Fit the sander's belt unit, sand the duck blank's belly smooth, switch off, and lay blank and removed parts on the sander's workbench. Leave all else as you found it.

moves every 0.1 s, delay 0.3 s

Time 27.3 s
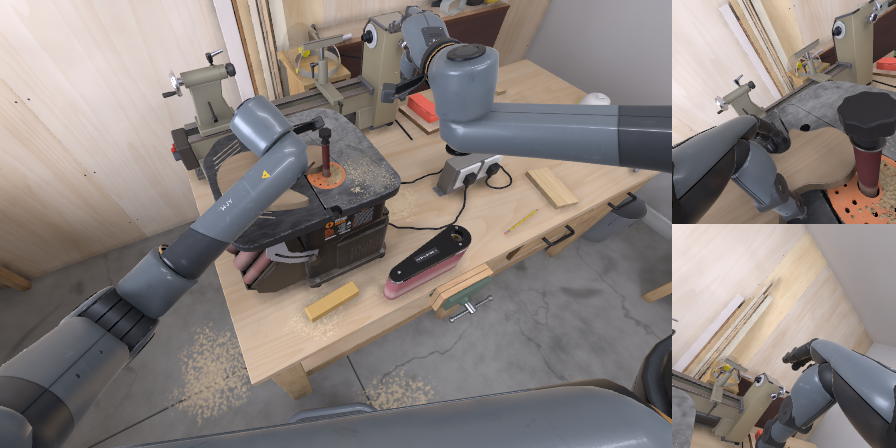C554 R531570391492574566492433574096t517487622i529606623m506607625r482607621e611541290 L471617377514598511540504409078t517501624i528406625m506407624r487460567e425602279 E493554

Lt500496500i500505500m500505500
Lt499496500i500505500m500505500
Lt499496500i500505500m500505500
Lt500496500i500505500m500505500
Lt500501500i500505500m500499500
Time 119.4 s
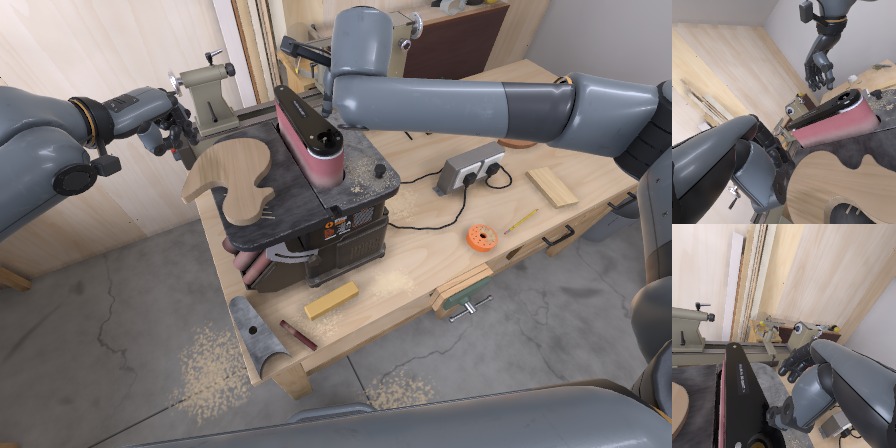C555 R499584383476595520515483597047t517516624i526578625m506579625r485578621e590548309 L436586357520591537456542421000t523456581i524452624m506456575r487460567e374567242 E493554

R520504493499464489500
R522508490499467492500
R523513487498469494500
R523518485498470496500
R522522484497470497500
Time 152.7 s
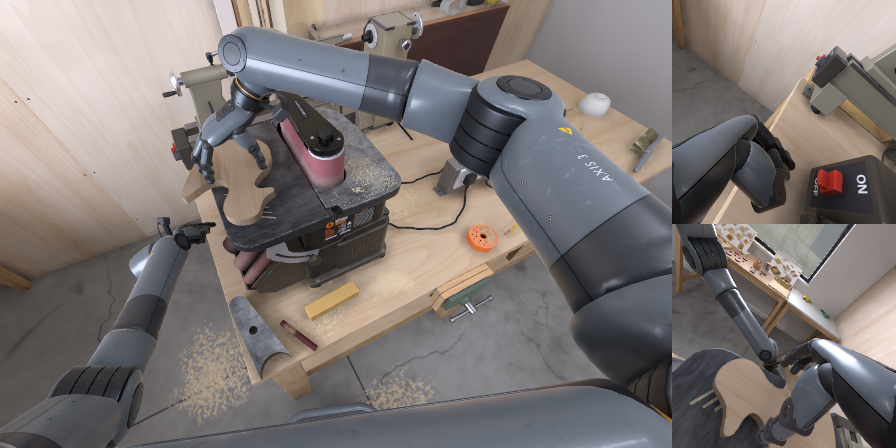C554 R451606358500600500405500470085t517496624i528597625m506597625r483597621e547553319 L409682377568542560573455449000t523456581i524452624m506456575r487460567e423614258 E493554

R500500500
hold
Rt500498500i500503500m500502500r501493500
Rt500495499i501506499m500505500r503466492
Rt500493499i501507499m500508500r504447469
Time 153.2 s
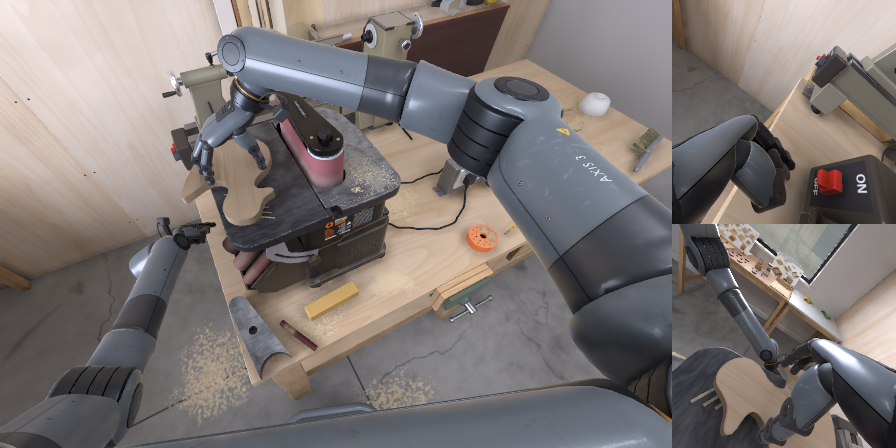C555 R451606358500600500405500469085t517496624i528597625m506597625r483597621e546553319 L408682377568542560573455449000t523456581i524452624m506456575r487460567e422614258 E493554

Rt500493499i501506499m500508500r503454452
Rr501476455
hold
hold
Rr500500497
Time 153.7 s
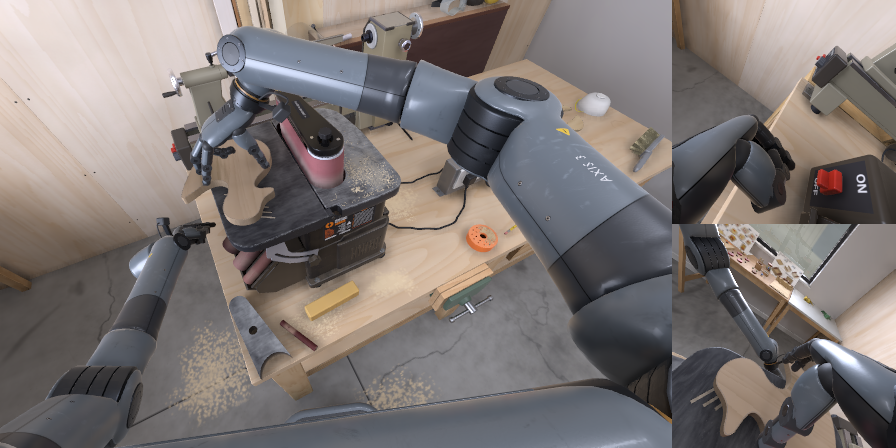C555 R451606358500600500405500469096t516489622i529606624m506606625r487542584e546553319 L408682377568542560573455449000t523456581i524452624m506456575r487460567e422614258 E493554

hold
Rr500500499
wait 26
R500502499t500509502i500498501m500498500 L503502502
R500505499t500511502i499492501m500493500 L505504505
R501508500t500508502i499491501 L508506509
R501510500t500513502i500496501r500500499 L510507511500501500500
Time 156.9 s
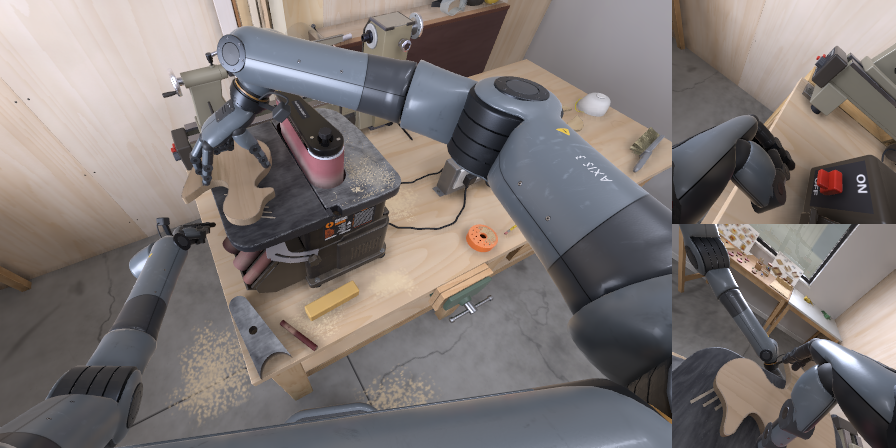C554 R451606358500600500405500469096t516488622i529605624m506607625r487540567e546553319 L408682377568542560573455449000t523456581i524452624m506456575r487460567e422614258 E493554

R501512499t500502500i500500499m500499500 L511507511
R501512499i500498500m500496500 L511505509500500501500
R500512499500499499500 L512502508
R500513499i500498500m500496500r500500501 L512500506
R500512499t501514501i500493501m500494500r500500499 L510500504
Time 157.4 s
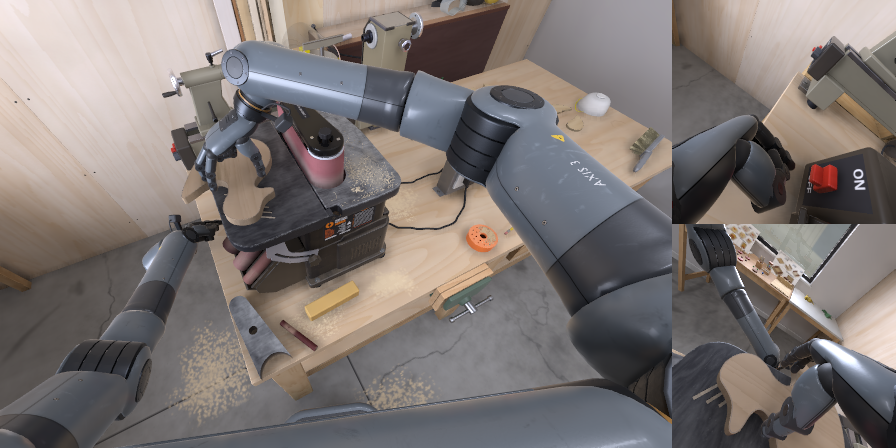C555 R451611358500600500405500470081t517501624i528597625m506600625r487540566e546555318 L413685382568542560573455448000t523456581i524452624m506456575r487460567e424611265 E493554

R501509500t500499500i500499500m500499500r500500501 L506500503
R501505500t500498500 L504499503
R500502500i500503499r500500501
hold
R501499500t500501500i500499500m500497500 L502500501
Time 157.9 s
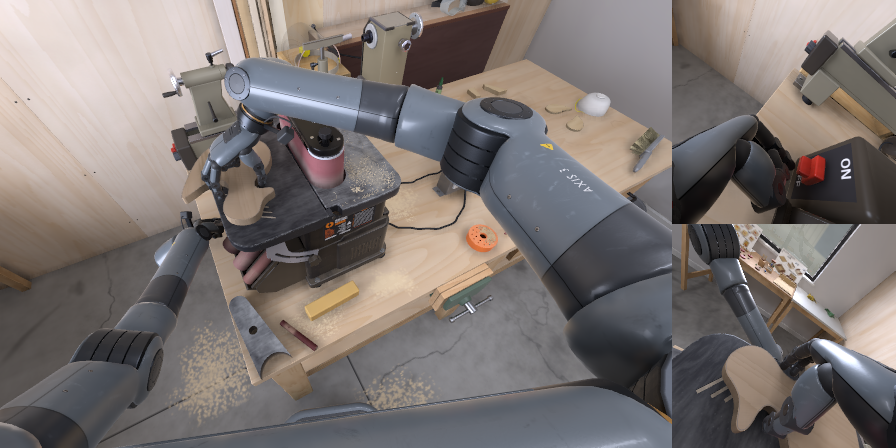C555 R452617358501600500405501469073t517504624i528592625m506594625r487540566e545558318 L418686385568542560573455449000t523456581i524452624m506456575r487460567e427610269 E493554

Rt500503500i500495500m500495500 Lt501500500
L502500501
R501500500t500503500i500495500m500495500 Lt501500499
Rt500503500i500495500m500495500
Ri500495500m500495500
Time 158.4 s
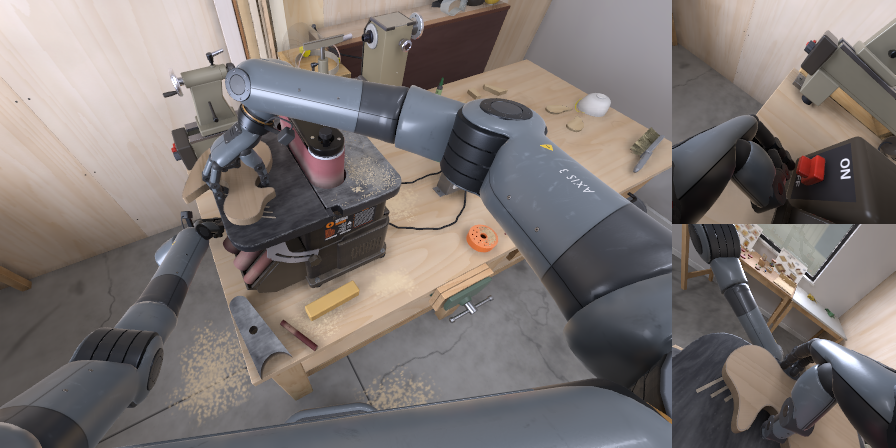C554 R452617358501600500405501469074t517501624i528591625m506592625r487540567e545559318 L418686385568542560573455448000t523456581i524452624m506456575r487460567e428610269 E493554

Rt500503500i500495500m500495500
Rt500503500i500495500m500495500
Ri500495500m500495500 Lt501500500
Rt500503500i500501500m500495500
Rt500503500i500501500m500495500
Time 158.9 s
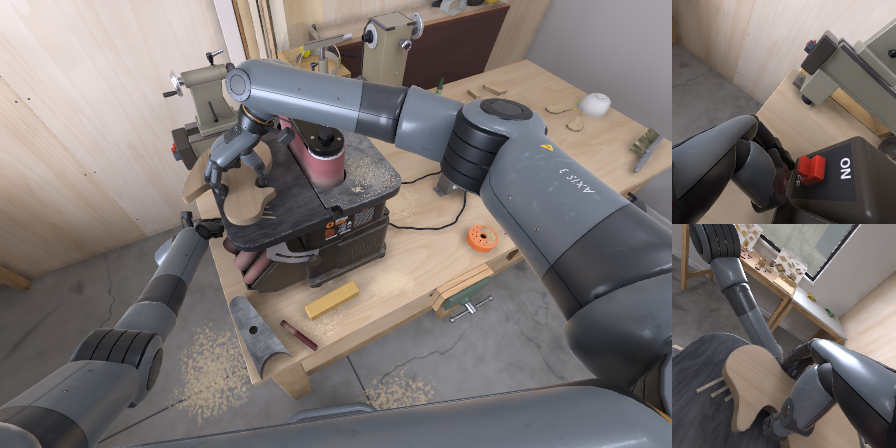C554 R452617358501600500405501469063t517505624i527585625m506585625r487540567e545559318 L419686385568542560573455448000t523456580i524452624m506456575r487460567e428610269 E493554

Rt500503500i500502500m500495500
Rt500503500m500500499
Rt500504500
Rt500506500i500496500m500495499r500500499
Rt501522497i499488499m500487497r500500497
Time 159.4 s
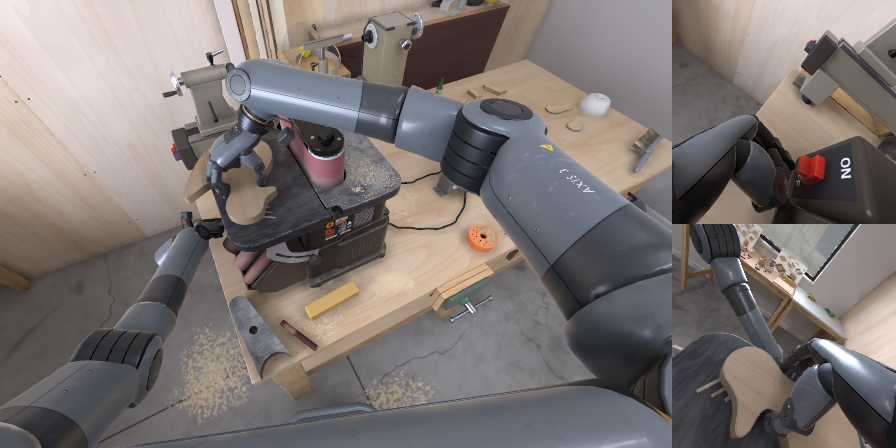C554 R452617358501600500405501469056t517509624i527584625m506579625r487540567e545559318 L419686385568542560573455448000t524456580i524452624m506456575r487460567e428610269 E493554

Rt503536492i499481498m500480495
R500500500t503540489i499482497m500479493r500500497
Rt503542488i498479496m500476493r500500497
Rr500500497
Rr500500497
Rt504542487r500500497
hold
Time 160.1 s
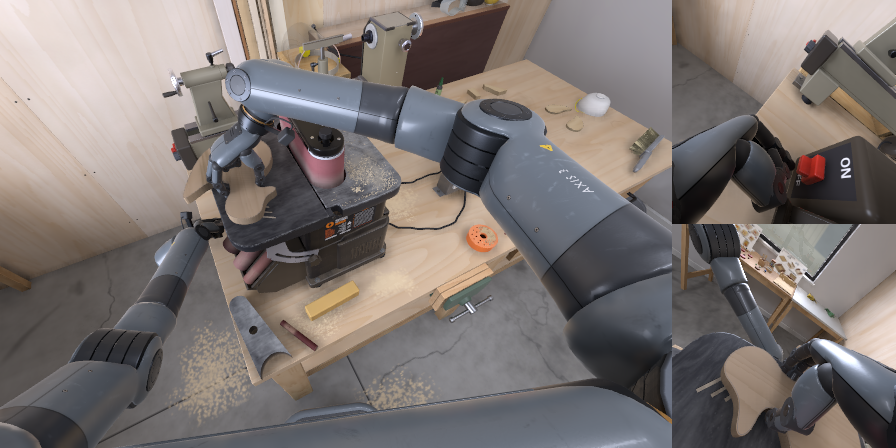C554 R452617358501600500405501469049t517513624i526579625m506578624r487540563e545559318 L418686385568542560573455448000t524455580i524452624m506456575r487460567e428610269 E493554

Rm500476492r500501497 Lt500501500
hold
hold
Rr500501499
Lt501501500
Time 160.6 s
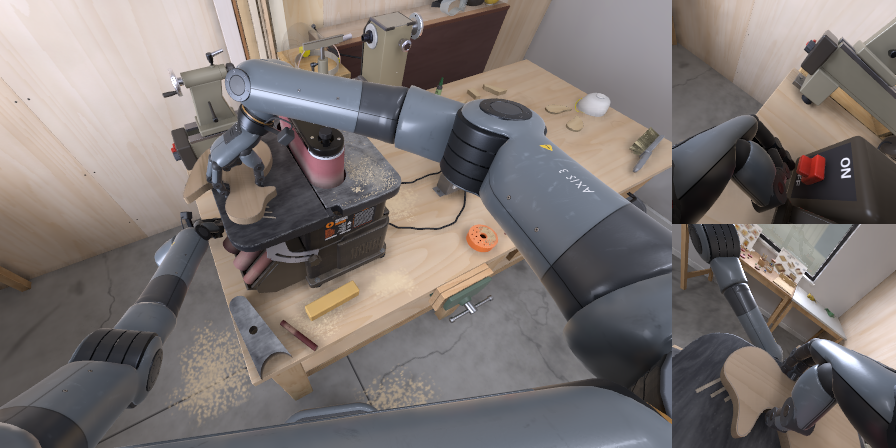C554 R452617358501600500405501469049t517513624i526579625m506577625r487540559e545559318 L418686385568542560573455448000t524456580i524452624m506456575r487460567e428610269 E493554

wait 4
R504500500 L502494502
R508500501500498500500 L502488502
R513500501500497500500 L503485502
R516500501500497500500 L502488500
R517500501500497500500e512497501 L498493499t499499500
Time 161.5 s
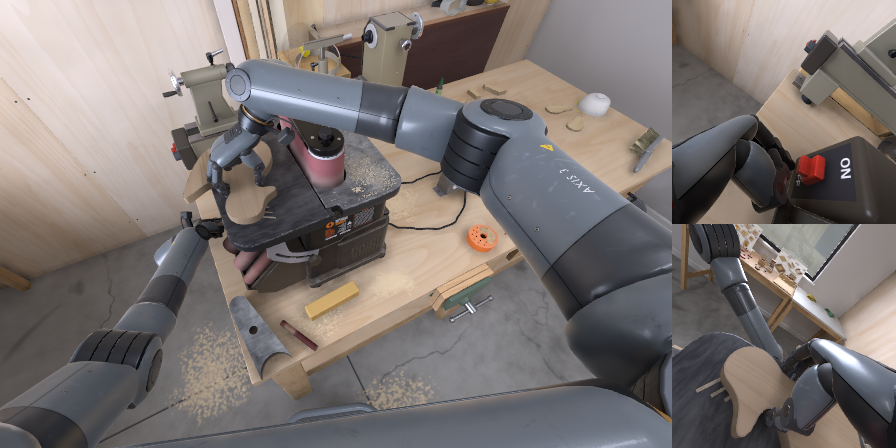C555 R452617358501600500405500469049t517513624i526579625m506577625r487542557e546559318 L418685385569542560573455448000t524456580i524452624m506456575r487460567e428610268 E493554

R516500502500496500500 L492502495i500502499
R514499502500496500500 L485504491
R513499501500497499500 L481502487
R514500501500497499500 L480501486
R514499500500496500500 L481500487i500499501
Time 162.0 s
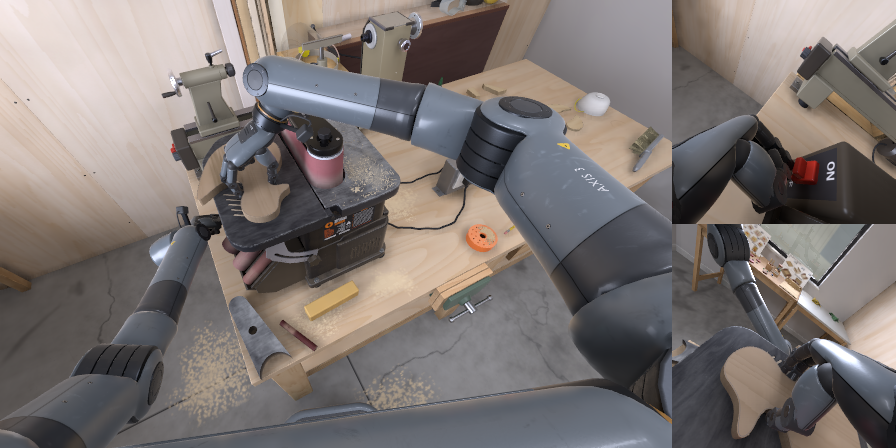C554 R459617359500600500407500463049t516513624i526579625m506577625r487542557e550558318 L417681384568543560573455449000t524456581i523453624m506456575r487460567e427612265 E493554

R513499501500497500500 L489500492
R509500501500498500500 L497500497
R505500501 L500499500
Li500501500
hold
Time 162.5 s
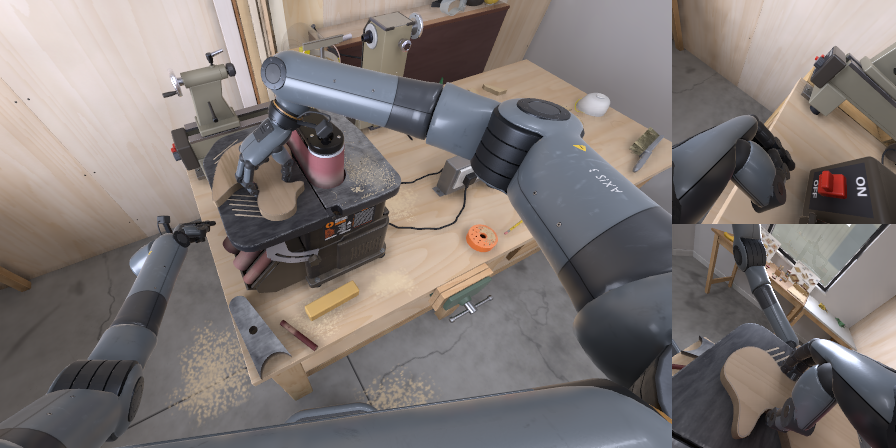C554 R466617359500600500410501457049t516513624i526579625m506577625r487542557e555559318 L408682378568543560573455449000t523456581i524453624m506456575r487460567e422613260 E493554

hold
hold
hold
hold
R503499501
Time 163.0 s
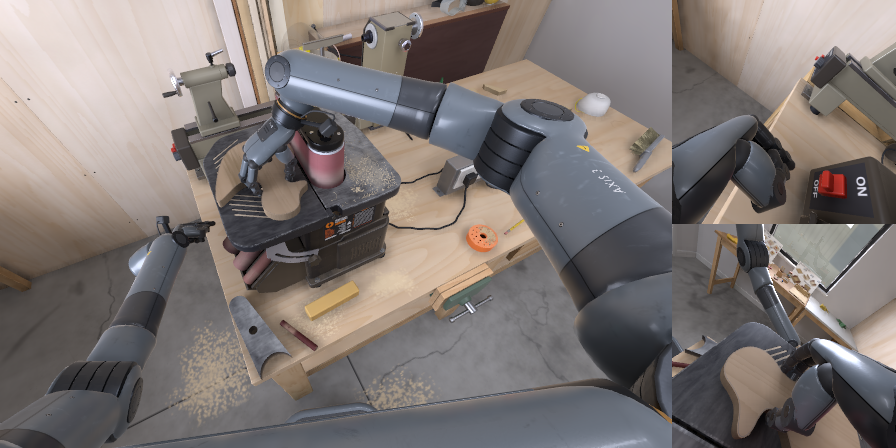C554 R468617360501600500410501456049t516513624i526579625m506577625r487542557e556559318 L408681378568542560573455449000t523456581i524452624m506456575r487460567e422613260 E493554

R505499502
R507500503
R507500503
R507499503
R507499504t507542487r500501499 L501500500
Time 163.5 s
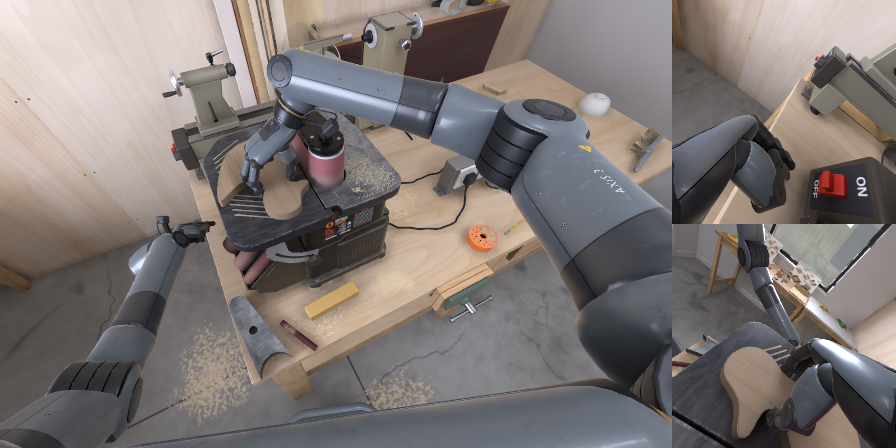C555 R469617360501600500410501456049t516513624i526579625m506577625r487542557e557559318 L408682378568542560573455449000t523456581i524452624m506456575r487460567e422613260 E493554

R505500504500502499500
R503500503
R502500502500503500500
R502500502500504500500 L501500501
R502499502500504499500t510541488m500474491
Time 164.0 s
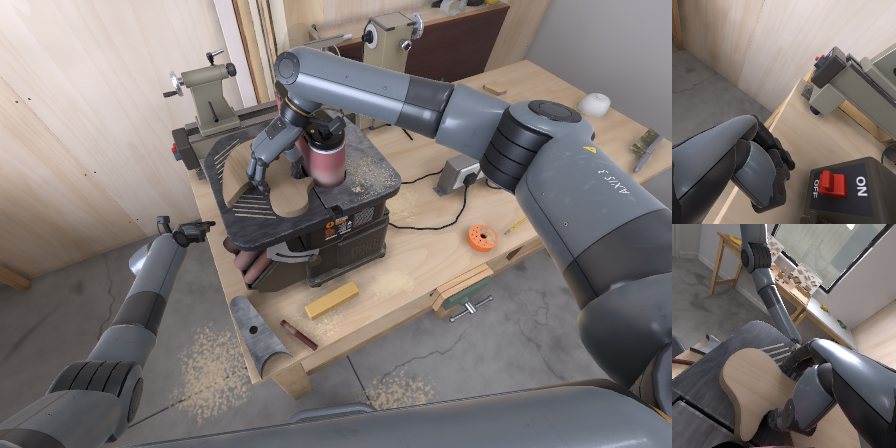C554 R471617361501600500410500456048t514514623i526578625m506579625r486543556e558559318 L408681379568542560573455449000t523456581i524452624m506456575r487460567e422613260 E493554

R502499502501504499500
R501500503501504500500
R502500503500504500500
R502500503500504499500
R501500502500505499500
